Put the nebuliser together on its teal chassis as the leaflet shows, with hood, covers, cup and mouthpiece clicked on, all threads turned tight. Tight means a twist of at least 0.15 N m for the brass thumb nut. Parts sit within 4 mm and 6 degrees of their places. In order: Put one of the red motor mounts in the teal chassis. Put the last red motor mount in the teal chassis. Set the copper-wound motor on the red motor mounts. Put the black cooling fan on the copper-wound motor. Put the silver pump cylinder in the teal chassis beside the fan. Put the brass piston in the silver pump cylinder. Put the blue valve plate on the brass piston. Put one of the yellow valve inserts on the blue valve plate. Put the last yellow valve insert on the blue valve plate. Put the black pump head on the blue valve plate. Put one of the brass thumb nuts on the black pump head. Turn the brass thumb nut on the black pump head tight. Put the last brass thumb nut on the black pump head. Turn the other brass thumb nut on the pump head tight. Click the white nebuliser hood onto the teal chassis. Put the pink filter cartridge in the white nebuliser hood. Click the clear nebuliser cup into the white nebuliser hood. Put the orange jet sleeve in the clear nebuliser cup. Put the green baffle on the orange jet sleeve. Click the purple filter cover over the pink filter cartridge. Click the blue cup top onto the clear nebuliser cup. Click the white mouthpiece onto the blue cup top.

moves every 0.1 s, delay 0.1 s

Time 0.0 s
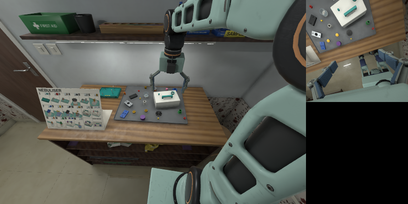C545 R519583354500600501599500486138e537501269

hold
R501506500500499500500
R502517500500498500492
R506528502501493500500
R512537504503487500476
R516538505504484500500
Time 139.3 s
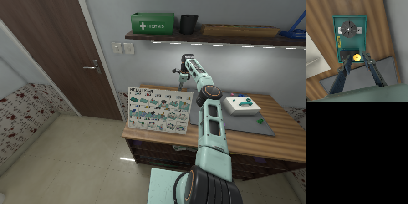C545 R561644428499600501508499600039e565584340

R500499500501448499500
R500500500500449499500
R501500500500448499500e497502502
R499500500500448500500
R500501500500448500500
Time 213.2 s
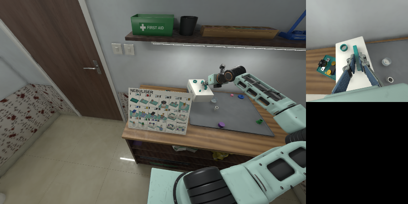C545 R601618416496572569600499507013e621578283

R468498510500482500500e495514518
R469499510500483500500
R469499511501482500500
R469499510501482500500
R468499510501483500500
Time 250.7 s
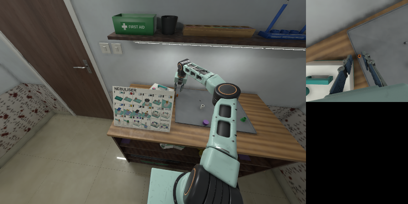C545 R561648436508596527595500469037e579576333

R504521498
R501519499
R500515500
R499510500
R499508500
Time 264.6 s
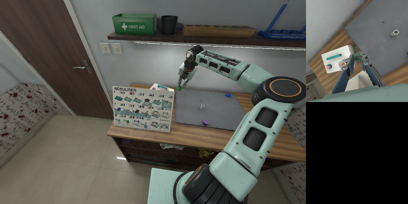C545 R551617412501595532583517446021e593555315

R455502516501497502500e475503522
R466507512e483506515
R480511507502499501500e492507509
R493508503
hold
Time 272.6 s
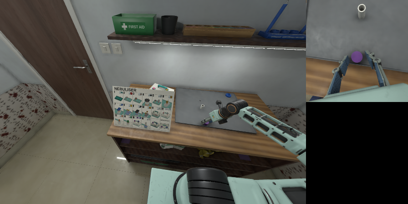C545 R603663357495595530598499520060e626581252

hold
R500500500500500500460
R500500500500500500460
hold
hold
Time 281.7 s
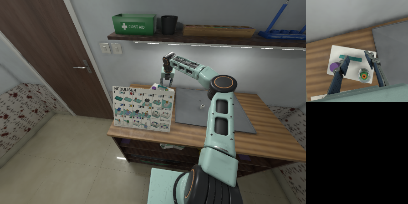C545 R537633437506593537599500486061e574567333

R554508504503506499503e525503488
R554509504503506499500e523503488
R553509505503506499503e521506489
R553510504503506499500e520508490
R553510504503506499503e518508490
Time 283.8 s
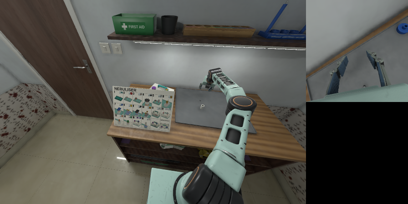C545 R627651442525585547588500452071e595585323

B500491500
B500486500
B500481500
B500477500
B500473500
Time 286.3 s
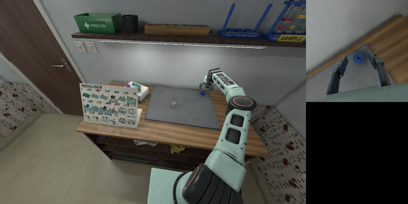C545 R627651442525585547588500452071e595585323

hold
R500500499498500501500
R500501499496500501500
R500501499
hold
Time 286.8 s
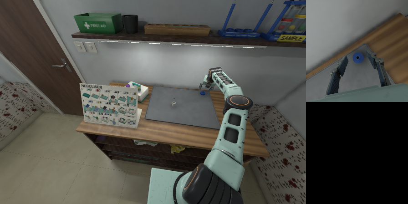C545 R627651442524586544588500453071e592586325

hold
hold
R500508500
R500516500500501500500
R500520501
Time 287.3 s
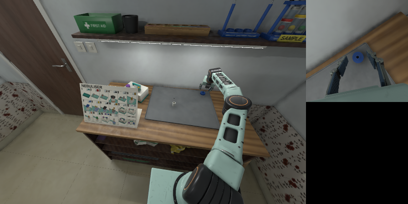C545 R627655442525587544588499452071e592588326

R500518501
R499515500
R499510500
R500506500
R500504500
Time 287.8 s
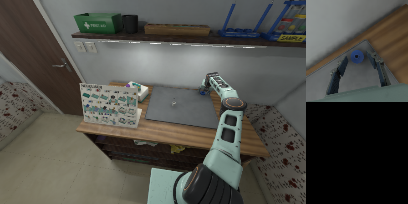C545 R627662442525586544588499452071e591591326

R500502500
hold
R500500499500500500460
R500500500500500500460
R500500500500500500460
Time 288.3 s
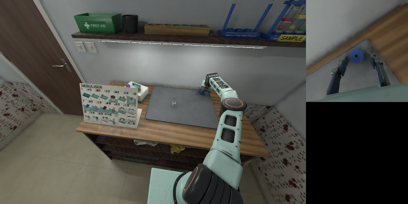C545 R627662442525586544588499452057e591591326

R499501500500500501460
R500501500500500500490
R500501500500500500490
R500501500500500500490
hold
hold
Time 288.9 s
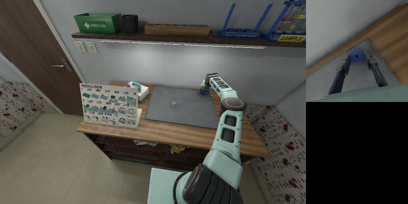C545 R627662442525586544588499452047e591591326

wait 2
R499489500
R495477500500499500500
R484468498500496501500e509481493
R471467497500493501500e513481488
R461470495500491501500
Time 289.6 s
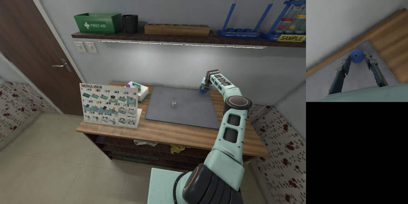C545 R622652442523586545589500455047e595584323

R454473495500490502500
R451478495500489502500
R448481495500488502500e504486493
R448483494500488502500e502490497
R447483494500488502500e500490498
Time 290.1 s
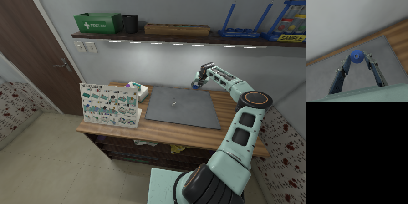C545 R595639439511586549597502474047e598573318

R447486495500488502500e497491501
R446487495500488502500e495492503
R447487494499488502500e494495504
R447488494499488502500
R446489494500488502500
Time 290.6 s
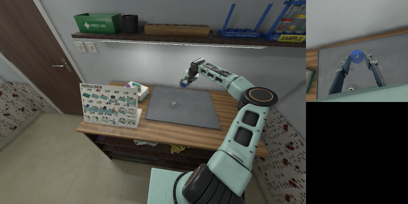C545 R566631436498587550600505496047e596569319

R446490494500488502500e490497508
R447490494500488502500e488500511
R446492494499487502500e486500511
R446491494500488501500e484501513
R446491494500488501500
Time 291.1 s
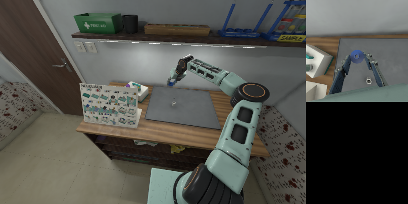C545 R536626434484587547598507520047e588568325

R447493494499488502500
R446493495499488502500
R446494494500488502500e478503514
R445495494500488502500e476506515
R447496494500488501500e473505515
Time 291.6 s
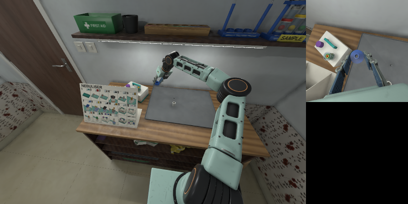C545 R506622431472587541591510541047e576569332

R445496494499487501500e470506514
R446498494499488502500e468506514
R449501494500489502500e470506512
R463507495500492501500e477507509
R478511497500495501500e487509506
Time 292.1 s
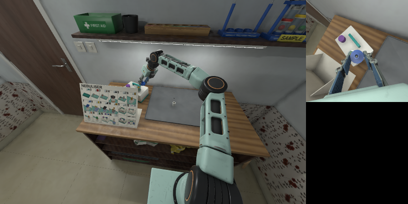C545 R477622428461586532579513560047e560572340

R491509499e496507503
hold
R500500500
hold
hold
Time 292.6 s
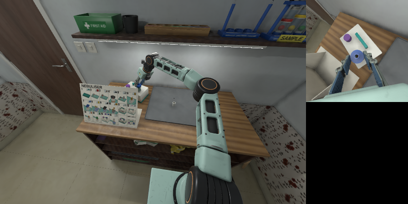C545 R473625427460586531577514562047e559574340

hold
R501503501
R502506503
R501506502
R500505500
R500504500
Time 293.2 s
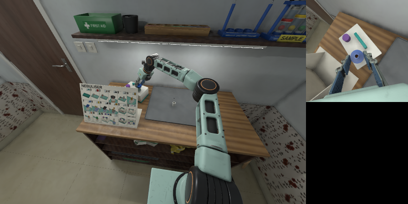C545 R473627428460586531577514562047e559575340

R500504500
R499503498
R497501497501500500500
R498500498501500499500
R498500498502500497500
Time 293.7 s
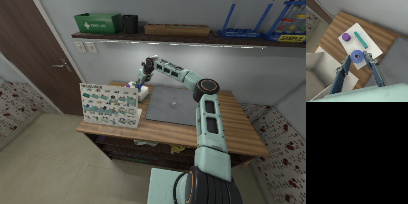C545 R473629428460586532577512562047e559575340

R498501498504499495500
R498501498505499494500
R499502499504500495500
R500503499503500496500
R500502500
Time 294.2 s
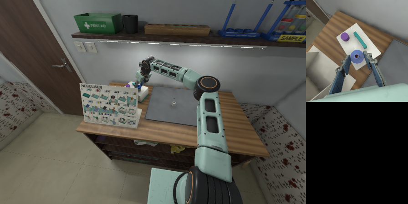C545 R472629427468586539578500563047e558571340

hold
hold
hold
R500505500
R500511500e502508501
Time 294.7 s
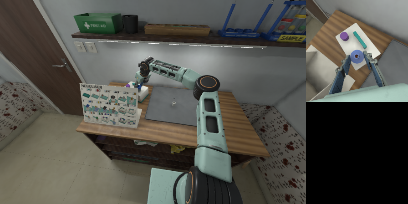C545 R472630427469587539578499563047e558571340

R500515499e501509502
R500519500e500510502
R500520500
hold
R500510500
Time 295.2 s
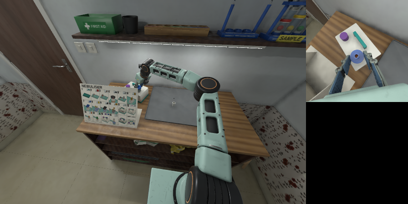C545 R472631428468585541578499563047e559573341

R500504500
R500502500498500498500
hold
hold
R500500499
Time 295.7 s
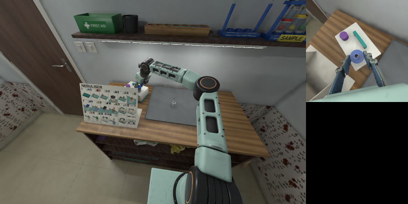C545 R472631428469586539578499563047e558572340

R500499499
R500498500
R500497500
hold
hold
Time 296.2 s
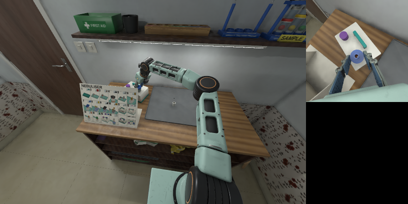C545 R472631427469587539578499563047e558572340

R500497499500500500512
hold
hold
hold
R501495500
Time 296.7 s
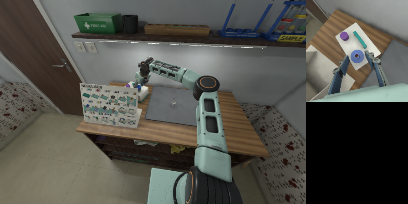C545 R472630427469587539578499563059e558571340

R501483500
R509479498500502499500
R523486493498506498500e514489493
R538494490497509498494e525491490
R548500487496511498500e531488486
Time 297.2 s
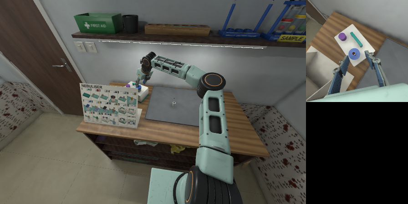C545 R482623424474588539583499556058e564566337

R552503485496513498493e532488484
R553507485495513498500e531491484
R553509485495513498497e529493484
R553511485495513498500e527494483
R552513485494513498500e525496483
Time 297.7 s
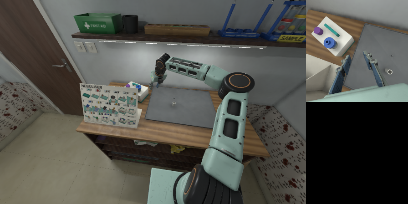C545 R511627416487592538594499534048e581560327

R551514485494512498500e523498484
R550517486495512498500e523500483
R550520486495512499500e522501483
R547524486495512499500e520504485
R544529487495511499500e519509487
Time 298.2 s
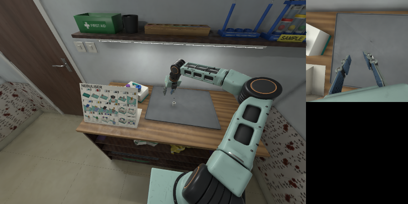C545 R538637407497595531599500511048e594561317

R533530490496508499500e514511492
R519526494498505499500e508510497
R507518497
hold
R500501500
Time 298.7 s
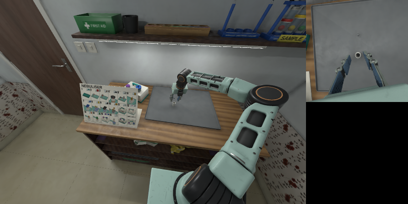C545 R548648404500596528600499503048e598565315

hold
hold
R501509501500501500500
R502518502
R501521501
R501519500
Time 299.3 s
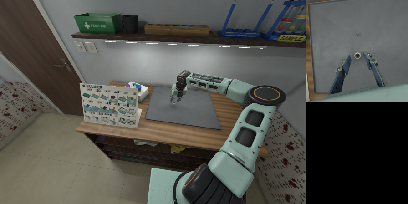C545 R548652405500596528600499502048e598567316

R500514500
R500510500e501509502
R499507500
R500504500
hold
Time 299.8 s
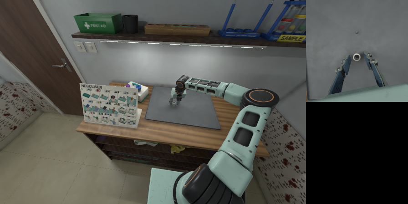C545 R549660405500596528600499502048e598571317

hold
R500500500500500500460
R500500500500500500460
R500500500500500500460
R500500500500500500460
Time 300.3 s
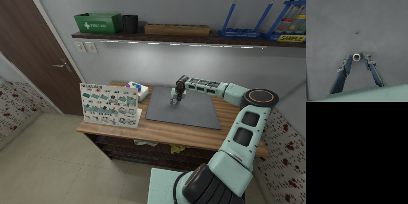C545 R549660405500596528600499502028e599571317

hold
hold
hold
hold
R499488500
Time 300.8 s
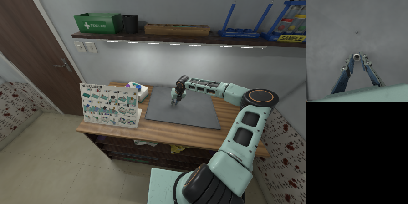C545 R549660405500596528600499502022e599571317

R497475501
R490465503500499500500e494484500
R480460506500497500500e489484504
R471461508501496500500e483484509
R464465510501496500500e478486513
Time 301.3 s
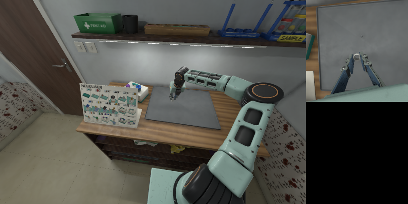C545 R542644407499596528600499505022e596564317

R461470511501496500500e475489515
R459473512502496500500e474492516
R457475512502495500500e472493516
R456478513502495500500e471494515
R454480513503495501500e469496516
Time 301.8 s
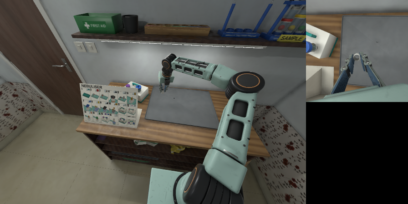C545 R517627414496595531599499515022e578558327

R454481513503494501500e468497515
R454483513503494500500e465499515
R453485513502495500500e463501514
R452488514502495501500e462503513
R452489514503494501500e460504512
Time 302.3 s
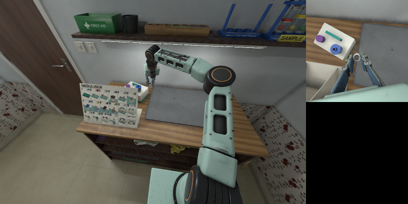C545 R491617422492594533597499525022e558558336

R453493513503494501500e461505509
R455496512503495501500e461507508
R469505509502497500500
R483512505502498500500
R494508503
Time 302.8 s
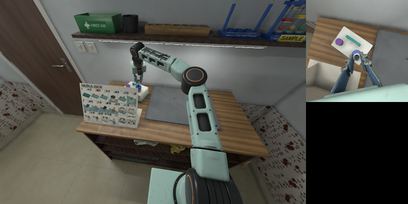C545 R472618427489593535595499532022e541562340

hold
R500500500
hold
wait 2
R500503498
R500505497500500501500
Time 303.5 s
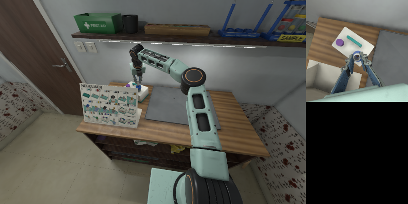C545 R471619427489593536594499533022e541562340

R501505498
R501505499
R500504500
R500503501
R500502502
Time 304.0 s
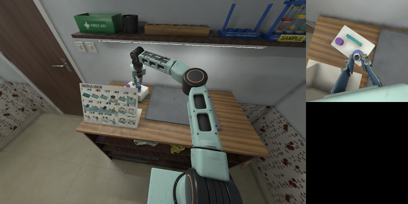C545 R472621427488593536594500533022e542563340

R499502503
R499501503498500499500
R499501503497500498500
R499501503496500498500
R500502503495500498500
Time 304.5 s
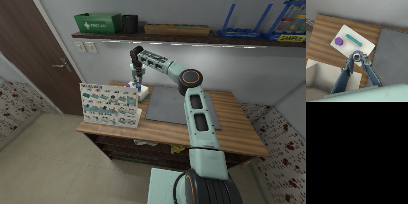C545 R471622428489594531594500533022e536565341

R500503501496500498500
R500505500497500498500
hold
hold
hold
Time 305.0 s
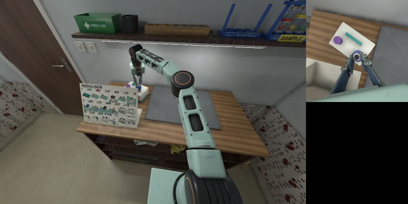C545 R471622428491596527594500533022e531566341

R501504500
R501506500
R501509500
R501512499
R501516499
R501517500
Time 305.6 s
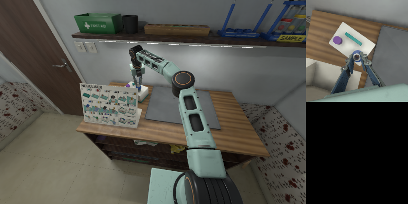C545 R471624428491596527594500533023e532567342

R500515500
hold
R500510500
R500505500498500499500
R500504500
